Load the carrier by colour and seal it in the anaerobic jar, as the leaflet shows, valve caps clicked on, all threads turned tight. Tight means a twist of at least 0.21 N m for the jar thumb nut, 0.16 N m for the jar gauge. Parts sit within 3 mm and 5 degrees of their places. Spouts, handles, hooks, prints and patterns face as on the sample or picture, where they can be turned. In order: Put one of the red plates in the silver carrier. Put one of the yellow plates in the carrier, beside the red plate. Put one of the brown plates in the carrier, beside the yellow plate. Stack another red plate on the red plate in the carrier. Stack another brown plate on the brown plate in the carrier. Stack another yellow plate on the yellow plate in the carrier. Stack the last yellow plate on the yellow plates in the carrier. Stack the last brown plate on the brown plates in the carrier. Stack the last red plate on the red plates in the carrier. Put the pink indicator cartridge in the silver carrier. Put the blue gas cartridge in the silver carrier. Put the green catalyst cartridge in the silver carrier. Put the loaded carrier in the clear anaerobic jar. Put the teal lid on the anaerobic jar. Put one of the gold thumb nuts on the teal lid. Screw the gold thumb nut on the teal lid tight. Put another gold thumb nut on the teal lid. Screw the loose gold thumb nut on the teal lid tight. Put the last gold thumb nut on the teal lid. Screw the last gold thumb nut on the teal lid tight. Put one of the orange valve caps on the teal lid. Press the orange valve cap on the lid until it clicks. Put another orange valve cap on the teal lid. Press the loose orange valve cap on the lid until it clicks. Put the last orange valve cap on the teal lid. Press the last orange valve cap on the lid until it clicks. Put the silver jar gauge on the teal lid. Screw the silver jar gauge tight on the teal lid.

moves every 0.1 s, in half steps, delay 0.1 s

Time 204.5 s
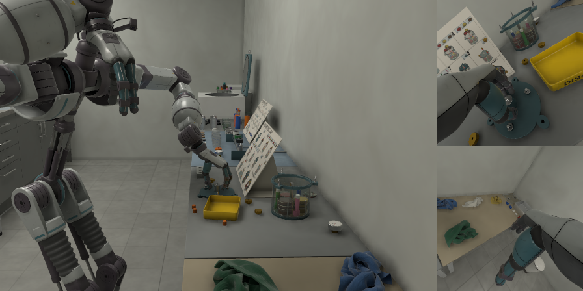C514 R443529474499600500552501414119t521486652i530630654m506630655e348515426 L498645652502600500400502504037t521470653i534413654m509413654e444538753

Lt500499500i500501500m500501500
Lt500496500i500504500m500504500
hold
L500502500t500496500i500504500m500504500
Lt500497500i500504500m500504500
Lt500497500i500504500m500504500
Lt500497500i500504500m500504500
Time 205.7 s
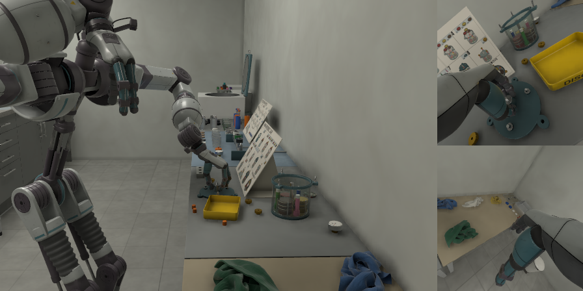C514 R443529474499600500552501414119t521486652i530630654m506630655e348515426 L498645652502600500400502504023t521464653i534424655m509419654e444538752

Lt501487497i499504498m499506498
Lt501487497i499505498m499506498
Lt501486497i499506498m500506498
Lt501485496i499507498m500508497
Lt501484495
Lt501483495i499508498m500509497
Li498508498m499510497
L500496500t501482495i498509498
L500484498i498509497
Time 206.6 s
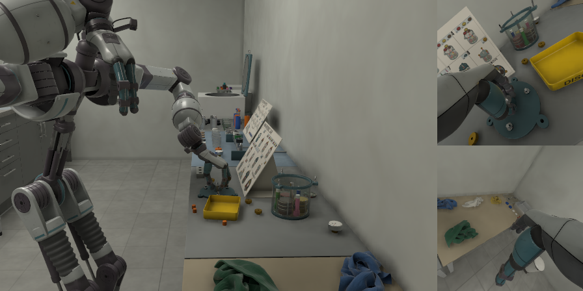C514 R443529474499600500552501414119t521486652i530630654m506630655e348515426 L498645652502600500400502504017t521461653i533426654m508420654e444538752

L502468494t502480494m500511496
L508446479t502477492i498510496m500512495
L513430461500498500500i498510496e523488488
L519430440500496500500e552494470
L528438427500496500500e571500456
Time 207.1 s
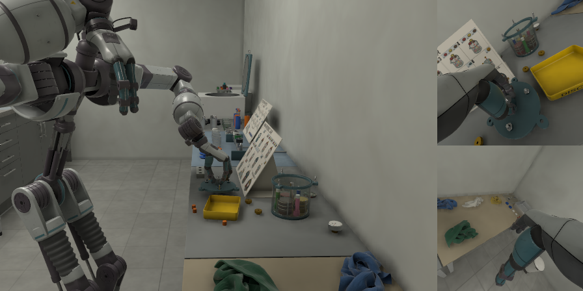C514 R443529474499600500552501414119t521486652i530630654m506630655e348515426 L500633645502600500400502502017t521460653i533426654m509420655e448536751

L536446421500496500500e580504447
L540446424500496500500e579500441
L544444428500494500500e577496440
L544444430e573492438
L549442434500496498500e566488442
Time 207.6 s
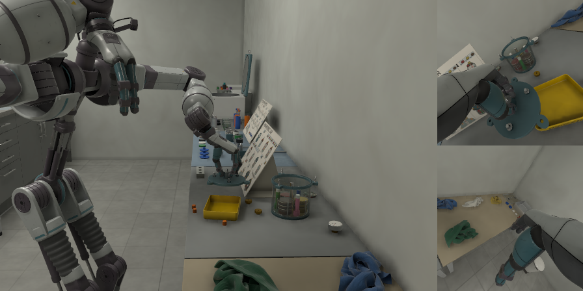C514 R443529474499600500552501414119t521486652i530630654m506630655e348515426 L510621628502600500400502498017t521460653i533426654m509420655e464536740

L555440439500494498500e560482443
L562442447500494500500e554480443
L566444450502494500500e550480448
L571450456500494498500e544482450
L579454459500494498500e540482453
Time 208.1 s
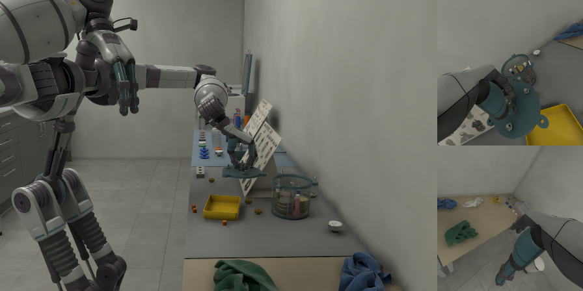C514 R443529474499600500552501414119t521486652i530630654m506630655e348515426 L527607613502600500400502493017t521460653i533426654m509420655e482531723

L586460467500494498500e535484457
L590466475500494498500e529486462
L591474485500494498500e525488464
L594480494500494498500e521490468
L596484500500494498500e518494472
